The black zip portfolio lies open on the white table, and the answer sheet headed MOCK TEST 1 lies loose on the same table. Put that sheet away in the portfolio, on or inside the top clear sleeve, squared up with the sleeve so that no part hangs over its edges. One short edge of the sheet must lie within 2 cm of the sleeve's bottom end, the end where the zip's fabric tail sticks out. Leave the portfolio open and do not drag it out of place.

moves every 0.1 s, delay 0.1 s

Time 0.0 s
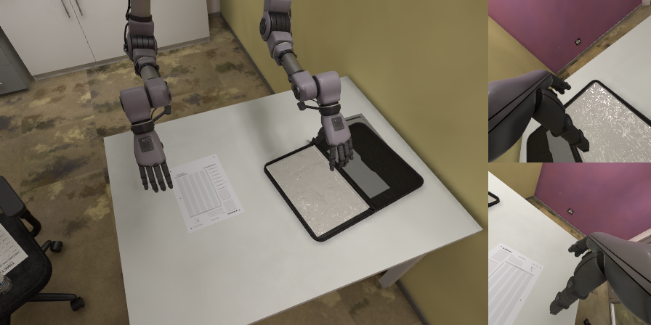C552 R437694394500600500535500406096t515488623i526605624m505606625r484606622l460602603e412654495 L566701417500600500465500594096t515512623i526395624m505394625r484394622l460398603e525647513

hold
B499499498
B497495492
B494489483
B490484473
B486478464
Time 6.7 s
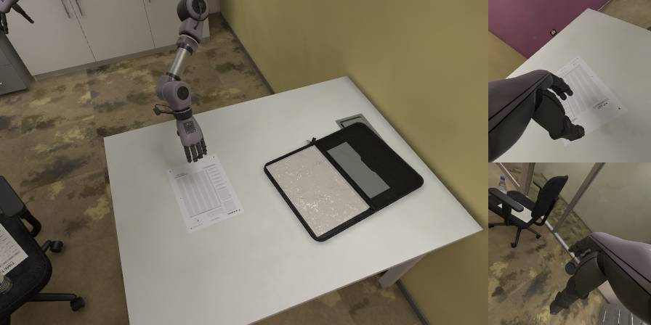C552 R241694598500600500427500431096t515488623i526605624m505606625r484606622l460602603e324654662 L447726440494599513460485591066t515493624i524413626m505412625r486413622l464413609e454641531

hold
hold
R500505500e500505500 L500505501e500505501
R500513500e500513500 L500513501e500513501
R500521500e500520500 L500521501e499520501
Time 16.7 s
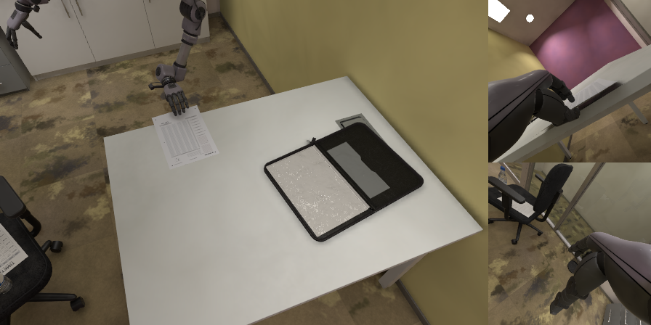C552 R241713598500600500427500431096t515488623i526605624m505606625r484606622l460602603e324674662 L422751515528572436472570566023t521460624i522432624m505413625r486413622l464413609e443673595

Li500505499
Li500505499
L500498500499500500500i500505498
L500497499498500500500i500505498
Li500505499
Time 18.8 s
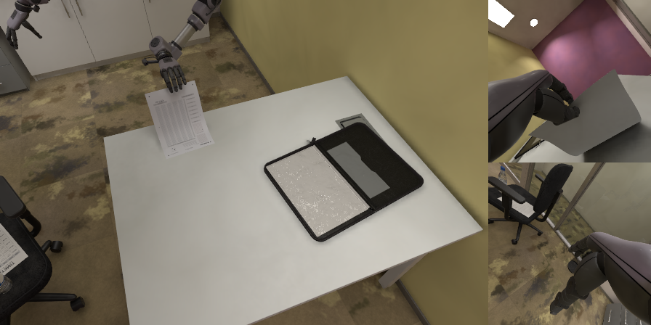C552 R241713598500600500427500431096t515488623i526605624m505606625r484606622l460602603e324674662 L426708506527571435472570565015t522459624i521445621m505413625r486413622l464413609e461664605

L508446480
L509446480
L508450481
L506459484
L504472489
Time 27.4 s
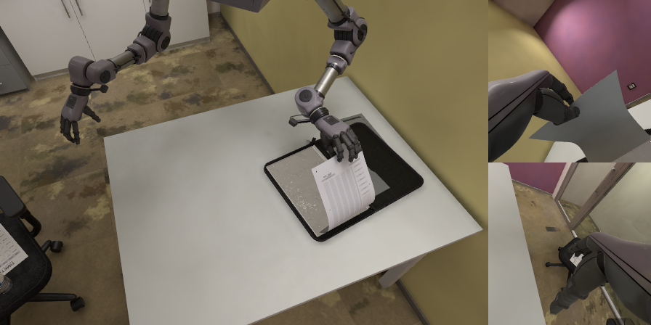C552 R354713454500600500454500411096t515488623i526605624m505606625r484606622l460602603e412674541 L572698409533573440464568564015t522459624i521446621m505413625r486413622l464413609e592653516

L485532527505501503500
L486532527505500503500
L485532527505500503500
L485532527505500503500
L486533527505500503500
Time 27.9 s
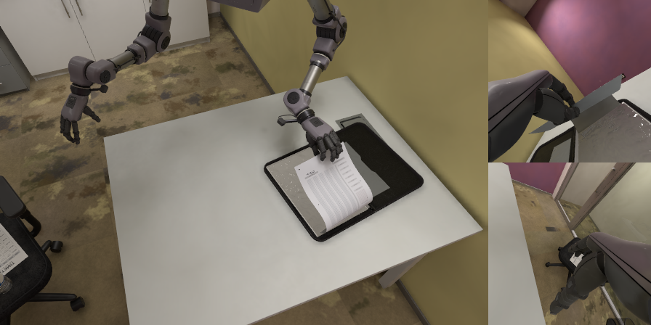C552 R354713454500600500454500411096t515488623i526605624m505606625r484606622l460602603e412674541 L564715424530579447461561569015t522459624i521446621m505413625r486413622l464413609e578658529

L486533527505500503500
L486533527505501503500
L485532527505501503500
L486531526505500503500
L487529524505500503500
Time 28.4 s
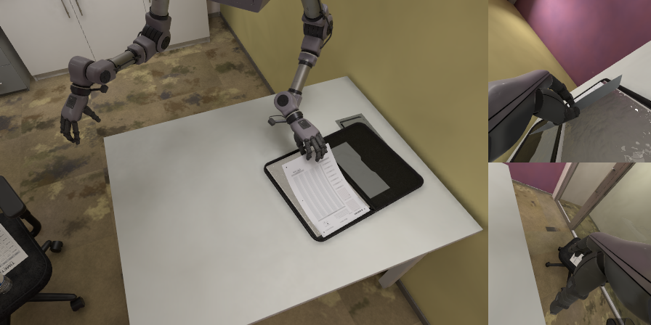C552 R354713454500600500454500411096t515488623i526605624m505606625r484606622l460602603e412674541 L556732438526585453459553574015t522459624i521446621m505413625r486413622l464413609e567659537

L489525520504500502500
L491520516503500502500
L493515512
L495511509502500501500
L497506505
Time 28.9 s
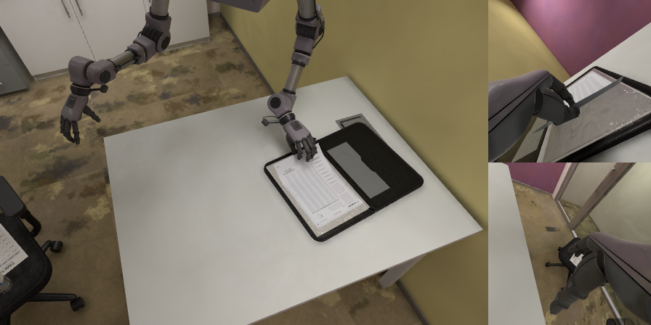C552 R354713454500600500454500411096t515488623i526605624m505606625r484606622l460602603e412674541 L551743447523588458457548576015t522459624i521446621m505413625r486413622l464413609e560660539

hold
hold
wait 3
Lt496503500i500502500
Lt496503499i500495502
Lt497506501
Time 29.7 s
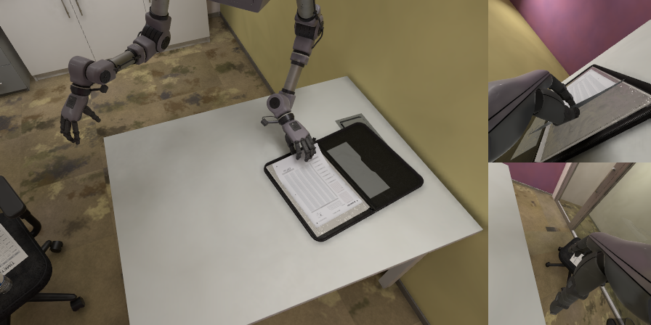C552 R354713454500600500454500411096t515488623i526605624m505606625r484606622l460602603e412674541 L551745448523588459457547577016t520461624i521447621m505413625r486413622l464413609e559660539

Lt499508501
Lt499509502i500495502
Lt499508501i500495502
Lt499508501i500495502
Lt499507500i500495501
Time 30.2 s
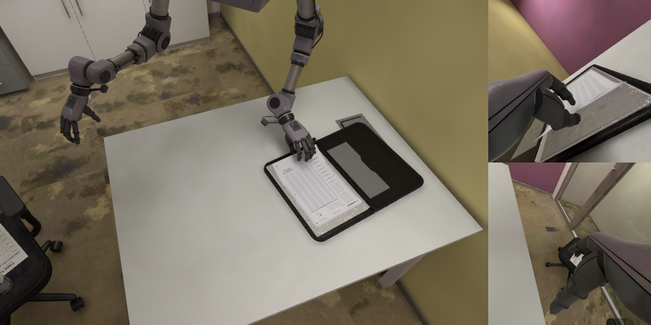C552 R354713454500600500454500411096t515488623i526605624m505606625r484606622l460602603e412674541 L551745448523588459457547577031t517472625i522438625m505413625r486413622l464413609e559660539

Lt499507500
Lt499506500i500496501
Lt499507500i500496501
Lt499507499
Lt499507499i500498500
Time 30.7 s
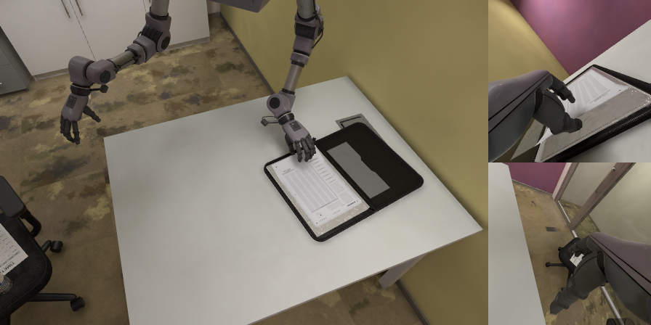C552 R354713454500600500454500411096t515488623i526605624m505606625r484606622l460602603e412674541 L551745448523588459457547577045t516482625i522431626m505413625r486413622l464413609e559660539

Lt499507499i500498500
Li500498500
Li500497500
hold
Lt500501500i500497500
L500499501i500497500
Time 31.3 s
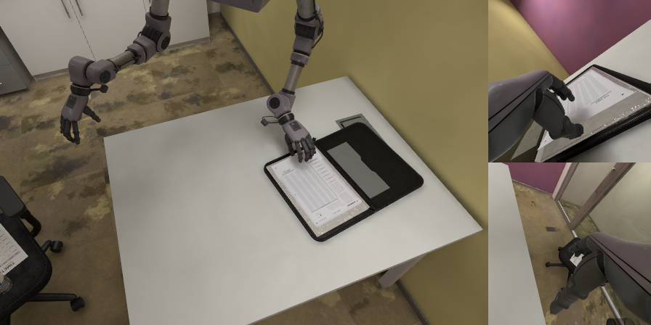C552 R354713454500600500454500411096t515488623i526605624m505606625r484606622l460602603e412674541 L551745448523588459457547577055t515490624i523427626m505413625r486413622l464413609e559660539

L499496503i500497500
L498491505501500501500i500497500
L498483504503500502500i500497500
L501480499506500503500i500497500
L507485488510500505500i500497500
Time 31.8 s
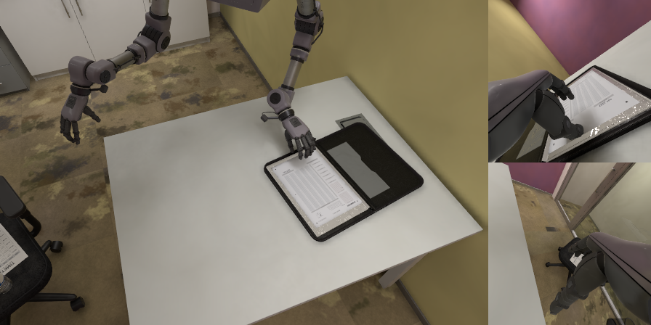C552 R354713454500600500454500411096t515488623i526605624m505606625r484606622l460602603e412674541 L550741450522589461456545578057t515491624i523423626m505413625r486413622l464413609e560658542

L513494477512500507500i500497500
L516500470514500508500i500497500
L517502467515500508500i500497499
L518504467515500508500
L517506467515500508500i500497499
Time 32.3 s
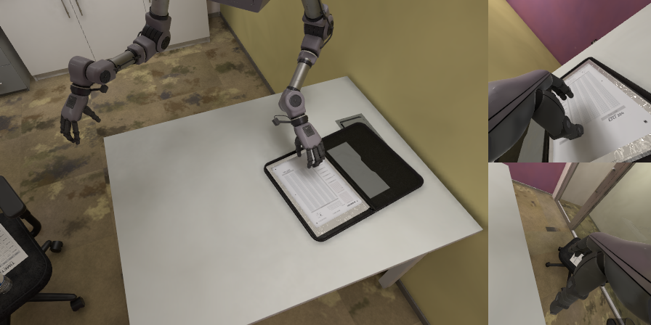C552 R354713454500600500454500411096t515488623i526605624m505606625r484606622l460602603e412674541 L557738438508598484452518586060t515491624i524418626m505413625r486413622l464413609e568659536

L514513474512500506500i500495500
L509520482509500504500
L504522493
L501518498502499500500
L500510501
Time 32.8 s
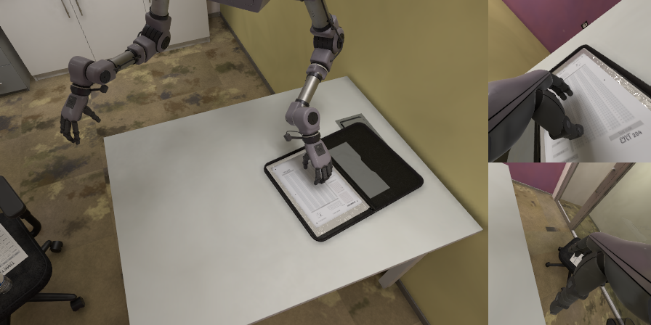C552 R354713454500600500454500411096t515488623i526605624m505606625r484606622l460602603e412674541 L562746428499600500452500588062t515491624i524413626m505413625r486413622l464413609e575663520

L500503500
hold
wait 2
L500501500
L500503500499500500500
L500503500
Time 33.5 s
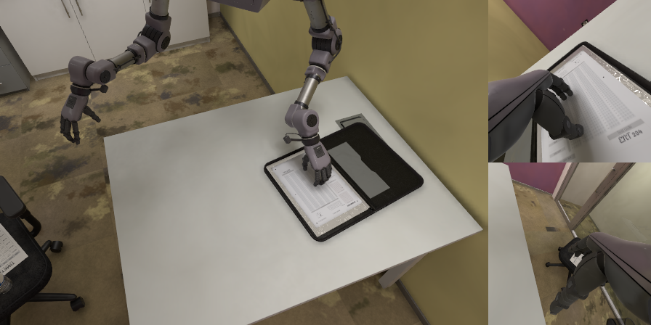C552 R354713454500600500454500411096t515488623i526605624m505606625r484606622l460602603e412674541 L562748428500600500451500587062t515491624i524413626m505413625r486413622l464413609e574664519

L500503500
L500502500
L500502500
L500503500
L500503500
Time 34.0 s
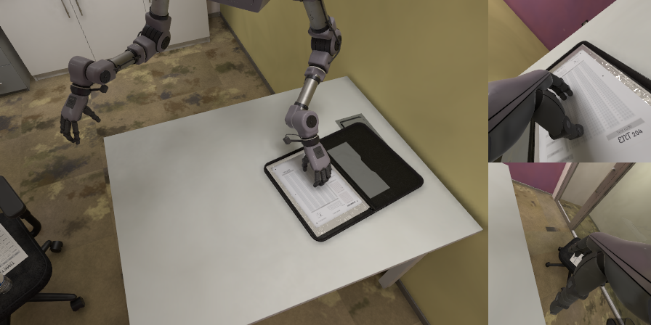C552 R354713454500600500454500411096t515488623i526605624m505606625r484606622l460602603e412674541 L562750428500600500451500587062t515491624i524413626m505413625r486413622l464413609e573665519

L500500500
hold
hold
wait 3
L500502501
L500503501
